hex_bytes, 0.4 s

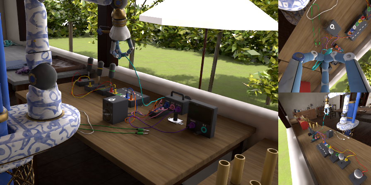R -74 227 1232, 4 96 28, 59 -25 77, 1, tips 0 -10 133, 5 3 130, -8 6 133. Base. Camera 1376, 1 31 95, 100 -5 0

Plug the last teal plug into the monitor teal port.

46E93568B683698A75FFF800800800800800800800800800800800800
